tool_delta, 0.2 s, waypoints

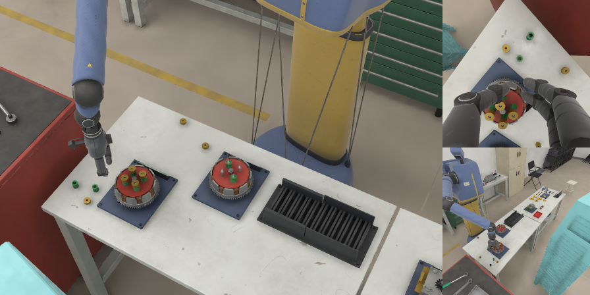R -439 1607 1187, 1 100 1, -15 -1 99, 24, tips 0 -24 176, 15 23 178, -15 22 178. Base. Camera 1749, -2 79 62, 100 3 0

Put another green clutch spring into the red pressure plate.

R542503535500501492501t500500500i500500500m500500500 B500500500
